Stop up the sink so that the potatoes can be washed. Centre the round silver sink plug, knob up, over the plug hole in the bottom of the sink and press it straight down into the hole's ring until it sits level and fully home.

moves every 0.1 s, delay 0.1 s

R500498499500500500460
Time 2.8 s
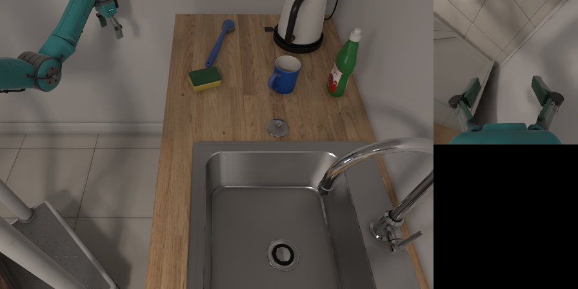C554 R398704534500600500429500571096

R507494500501497498460
R518487502501494495460
R528478501501490492500
R534471500501487490460
R539467497501486489476
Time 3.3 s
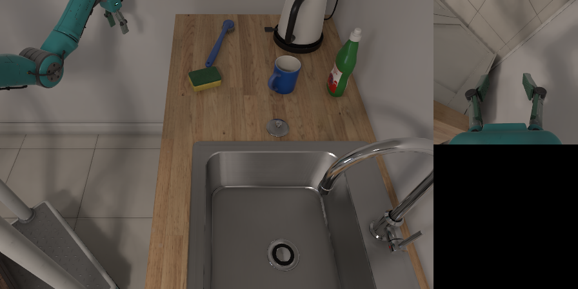C554 R407697535508600502422506562056

R541465493501485489500
R542466488500485490500
R543467484499485491500
R543470480498485492500
R543474476497485493500
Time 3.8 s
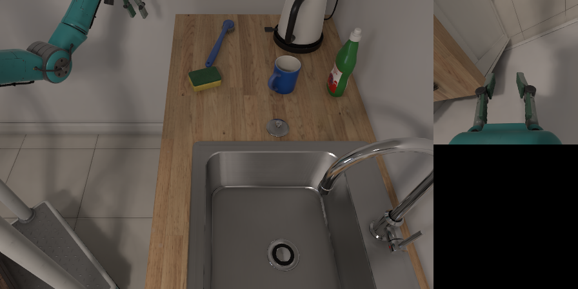C554 R430680530525597507410521537043

R544478473496486494500
R544480471496486495500
R543483469496486496500
R542486468496486496500
R541488466495487497500
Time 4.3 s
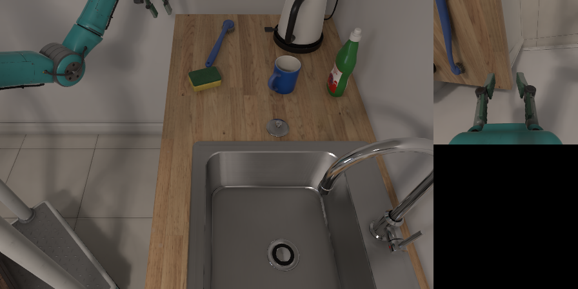C554 R455669515532594508405531510043

R541490464494487498500
R540491463494487498500
R539492462495488498500
R538492460495488499500
R537493459494488499500
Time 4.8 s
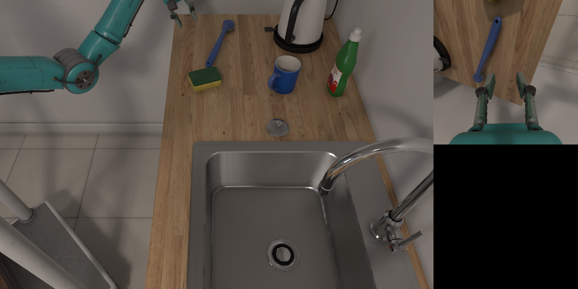C554 R477665495533594507408534483043

R535494459494488499500
R534495458494488500500
R534495456494488500500
R533495455493487500500
R532495455493488500500
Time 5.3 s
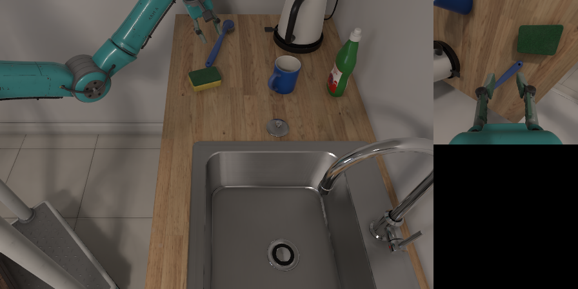C554 R497662471532595504415531458043

R531496455493488500500
R530497454493488500500
R529497453493488500500
R529498453493488500500
R528500453493487501500
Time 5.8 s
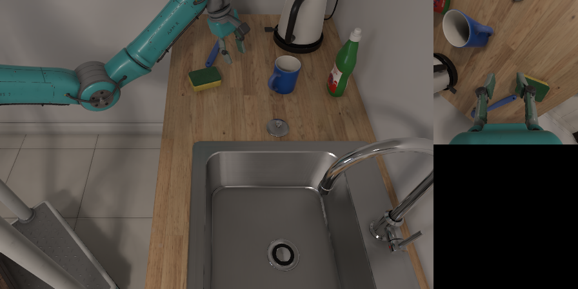C554 R515661446531595498427523435043

R527501452493487501500
R527501452493487500500
R527504453492487500500
R526506453492487501500
R524506457493487501500
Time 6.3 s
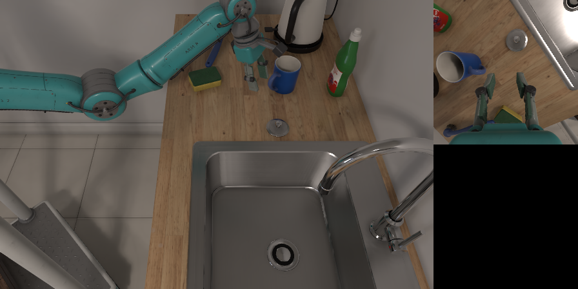C554 R530664420530595493446511417043

R521506463493488500500
R516505472494490500500
R512503479495493500500
R507501488497496500500
R502500496499498500500
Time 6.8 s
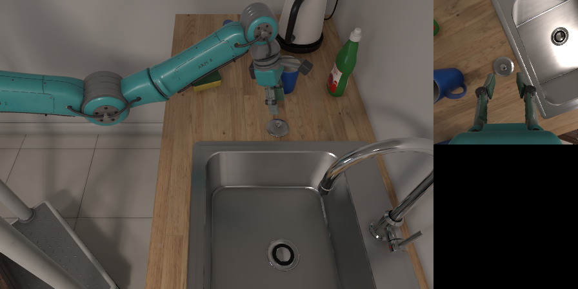C554 R541667404530595488462500407043

hold
hold
hold
R498499499
hold
R503504501
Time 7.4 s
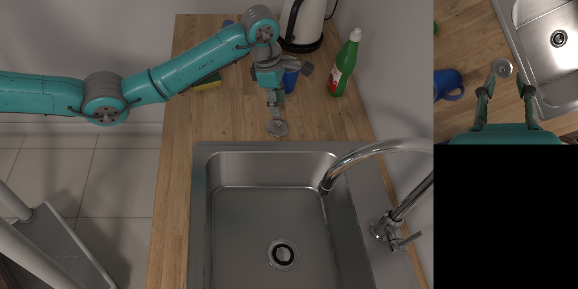C554 R541667403530595488463500407043

R508513505
R509523505
R506528503
R502529501
R500525500
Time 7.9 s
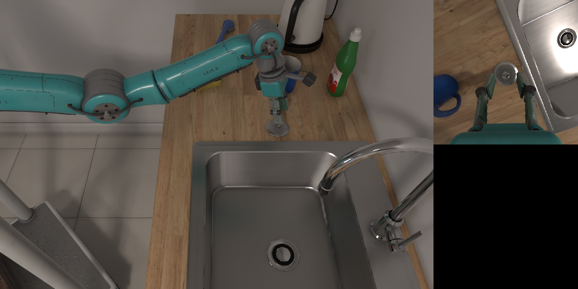C554 R545679405530595488463500407043

R499519500
R499513500
R498507500
hold
hold
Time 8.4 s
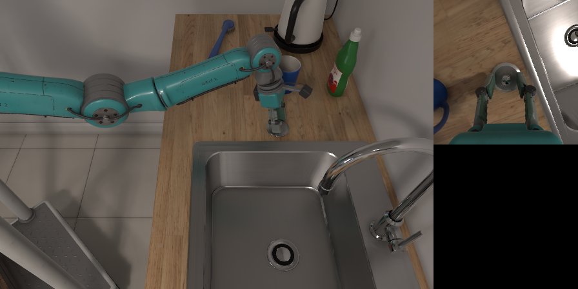C554 R545687405530595488463500407043

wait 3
R498497499
hold
hold
R499498500
hold
R499498500500500500460
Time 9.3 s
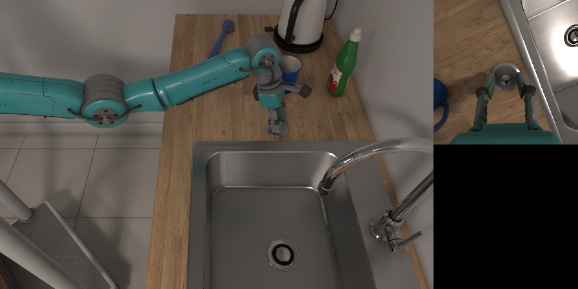C554 R545687405530595488463500407043

R499498500500500500460
R498498500500500500460
hold
hold
R499498499500500500469
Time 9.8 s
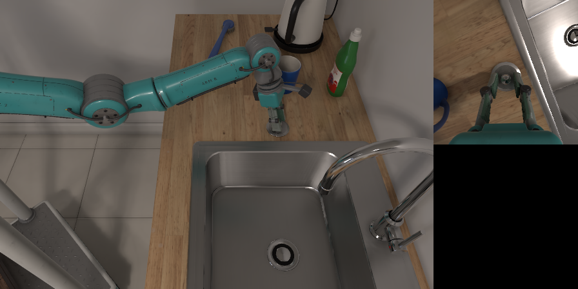C554 R544687405530595488463500407022

hold
hold
R499498500
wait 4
R499490496
R499481490500501499500
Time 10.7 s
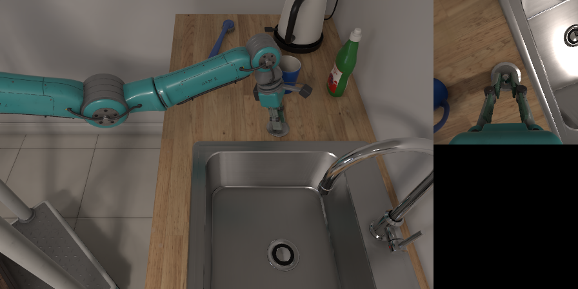C554 R545687405530595488463500407019

R499478479
R498480469500501500500
R499482460
R499487453499501500500
R499494450499502500500
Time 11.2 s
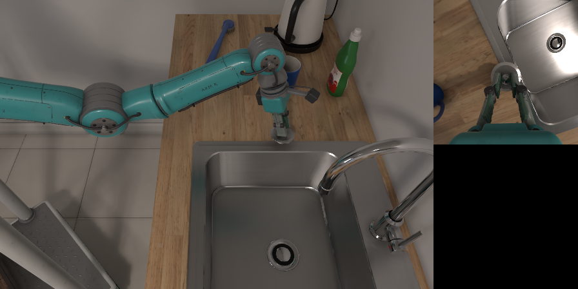C554 R545677389531594488462500408019

R499501450
R499509452500501500500
R499516454500501500500
R499521456500502500500
R499526458
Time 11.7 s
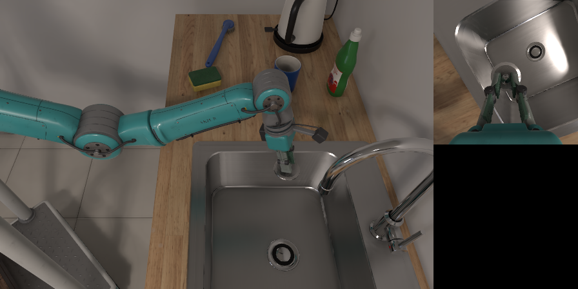C554 R545682363530595487459500409019

R498530461
R498531463500501499500
R498533464
R498534464500501500500
R499533466500501500500
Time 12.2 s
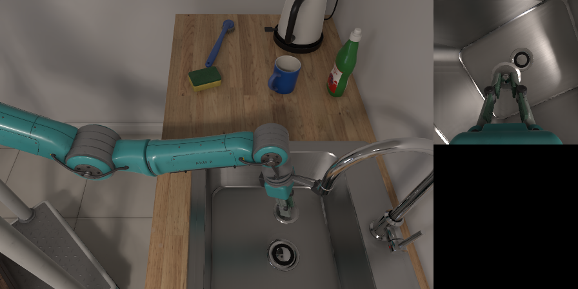C554 R545700342529595486457500410019

R499532468
R499529473499501499500
R499525479
R499521486500501500500
R499515492
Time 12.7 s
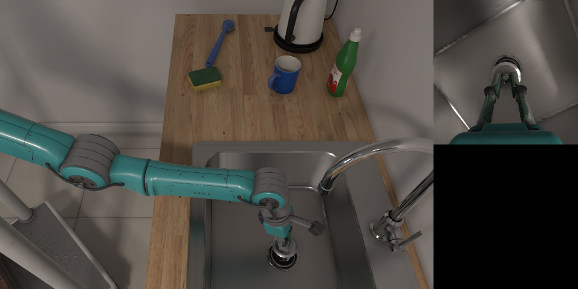C554 R545717327529595485456500410019

R498507497
hold
hold
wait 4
R499498501
hold
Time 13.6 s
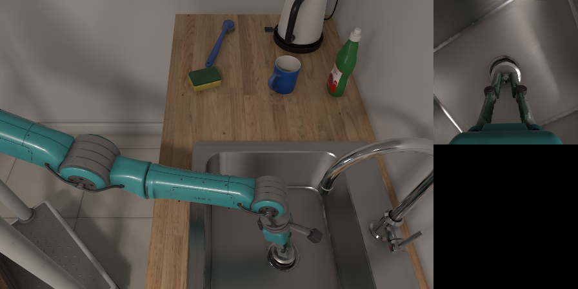C554 R545721325529595486455500411019

hold
hold
R501504502
R503510503
R503512502
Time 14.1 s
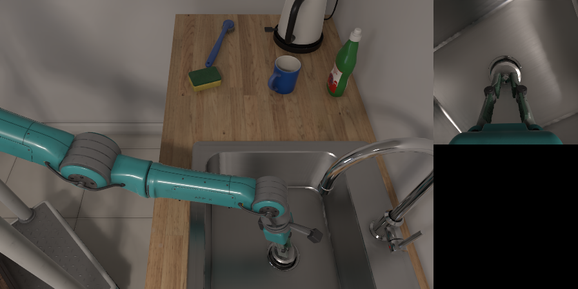C554 R546723326529595486455500411019

R500511500
R499508500
R499506500
R499504500
R498503500
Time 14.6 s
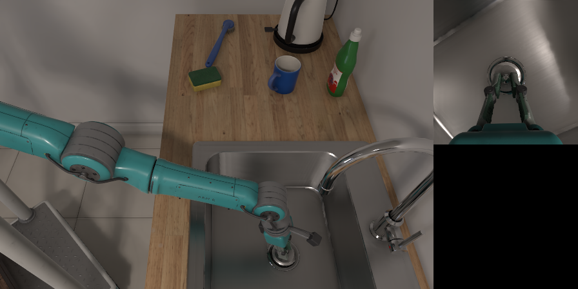C554 R546729326529595486455500410019

R497503500
R497502501
R497503501
R497504501
hold
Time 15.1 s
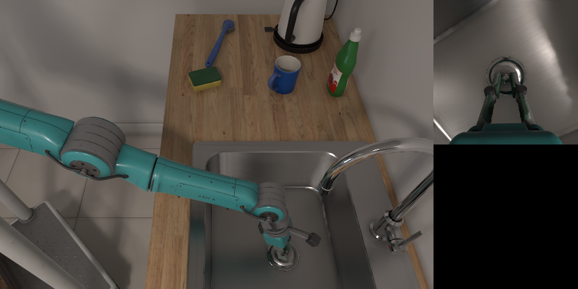C554 R546729326529594485455500410019

hold
R497502500
R497500500
R498498500
R499497500500501500524
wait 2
R498497500
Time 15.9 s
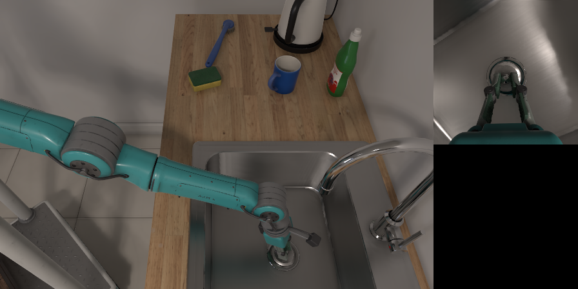C554 R547729326529595485455500411019

hold
hold
hold
hold
R498497500
R498490500
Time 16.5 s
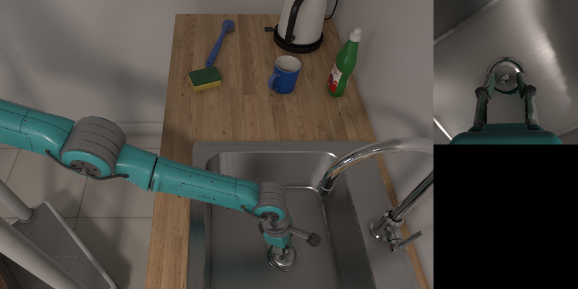C554 R546729326529595485455500411043

R498481501
R495472502
R492465503
R487463505
R482459506500499495500
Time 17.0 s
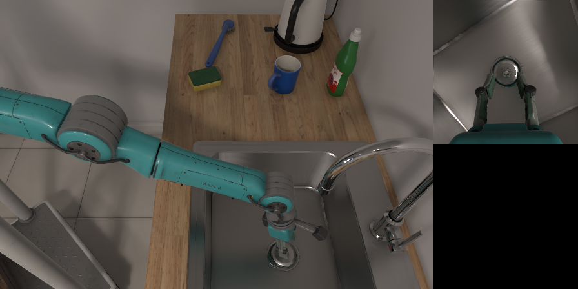C554 R547718327524596486454498411043

R477454508
R472443511
R467434513
R464427515
R463426515
hold
hold
R498498500500500500500
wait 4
R499498500
hold
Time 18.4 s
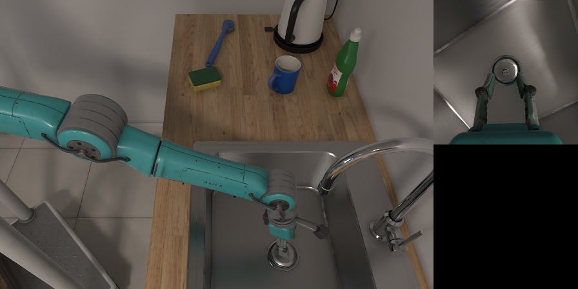C554 R546717327523596486454498411043

R500497500
R501496500
R500496501
R500495501
R501493501
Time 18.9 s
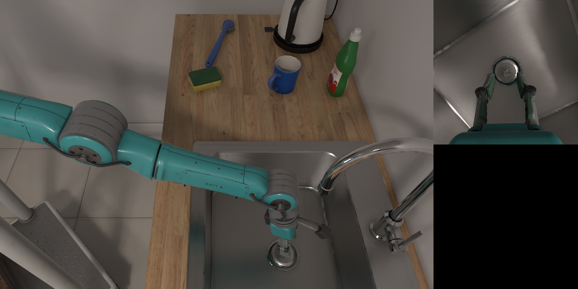C554 R547717327523596486454498411043

R499493502
R497492502
R495490502499500500500
R492489503
R489490504
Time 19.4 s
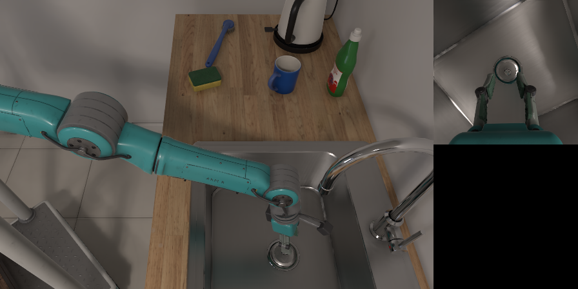C554 R547713328523596485454497411043

R486488504
R481487506
R477486506
R470484508
R462479510
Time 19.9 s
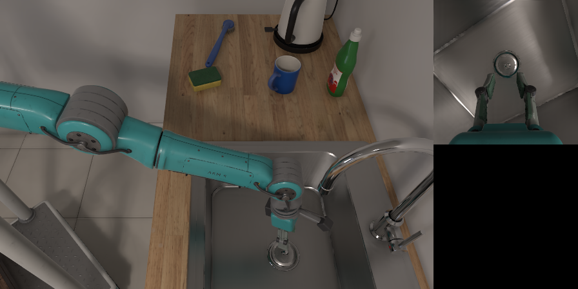C554 R545710329517597485454495411043

R454475512
R446472514500499493500
R440469516
R434467517
R430466518
R428465519
hold
R427464519
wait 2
R428464519
R430464520
R434463522500499494500
R441462525500498494500
R449460529500498495500
R458458535500497495500
R467455541500496496500
R477452548500495497500
R486448556500494498500
R494444565500493499500
R501447565500493499500
R505455559500493498500
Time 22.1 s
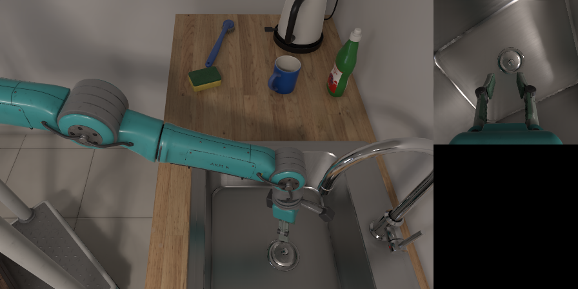C554 R545706335515598486456494411043

R505474535500495497500
R502491515500498498500
R503488518500498499500
R501490515500498500500
R500492510
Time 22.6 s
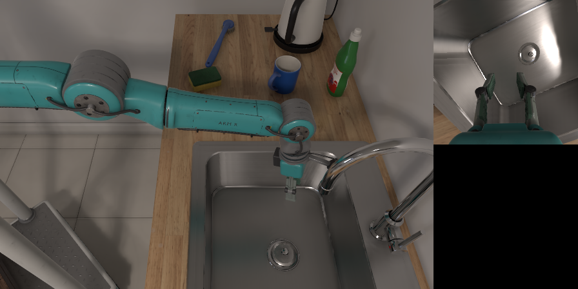C554 R549692355515598487463493407043

R498493508500499501500
R498495505
hold
hold
hold
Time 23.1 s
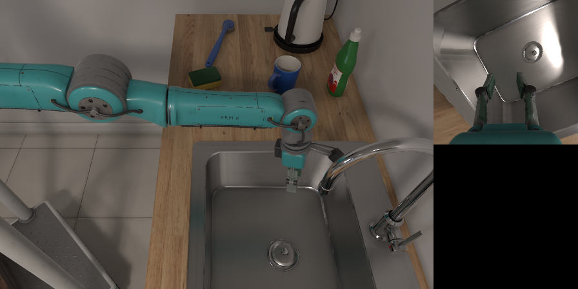C554 R550690359515598487464493407043

hold
hold
hold
hold
hold
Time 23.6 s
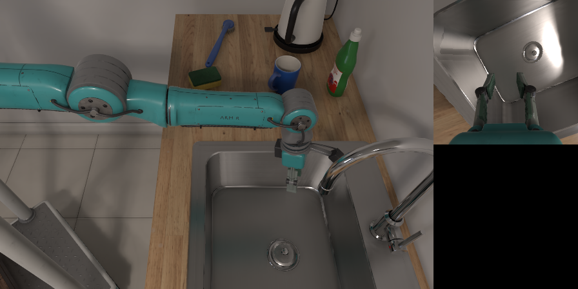C554 R550690359515598487464493407043

hold
hold
hold
hold
hold
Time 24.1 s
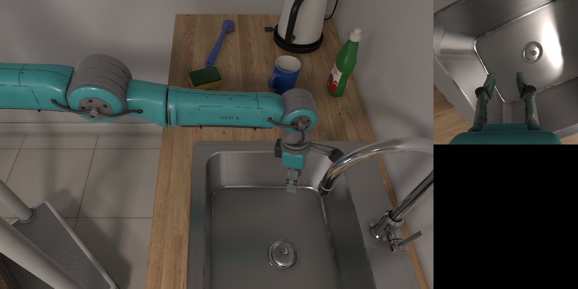C554 R550690359515598487464493407043

done
